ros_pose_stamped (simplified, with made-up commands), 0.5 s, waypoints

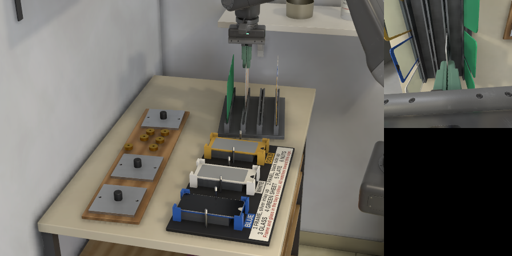R 597 -249 189, 0 0 -100, 97 26 0, 1. Base. Camera 17 1526 948, 35 -81 -47, -92 -39 -2
pose: {position: {x: 0.5972, y: -0.2492, z: 0.1888}, orientation: {x: 0.608, y: 0.794, z: -0.001, w: 0.000}}
gripper: {position: 0.0006}
base: {forward: 0.0000, left: 0.0000, turn_left: 0.000}

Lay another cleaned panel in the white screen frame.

pose: {position: {x: 0.5808, y: -0.1914, z: 0.2408}, orientation: {x: 0.612, y: 0.791, z: 0.015, w: 0.018}}
gripper: {position: 0.0000}
